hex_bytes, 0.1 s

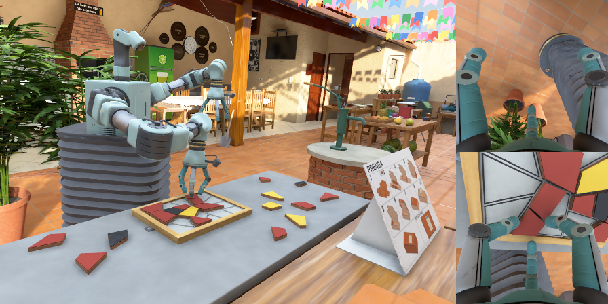R -104 409 1086, -5 98 -17, -87 -12 -49, 47, tips 0 -31 147, 28 16 147, -28 16 147. L -55 202 1605, 0 100 -1, 19 -1 -98, 142, tips 0 82 147, 71 -41 147, -71 -41 147. Base. Camera 454, 1 23 97, 100 -6 0

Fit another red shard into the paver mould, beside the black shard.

88D8977FB8137F38509DC8007DA8008198128007E8813800800800800800800800000800800800800800800800800800800800800
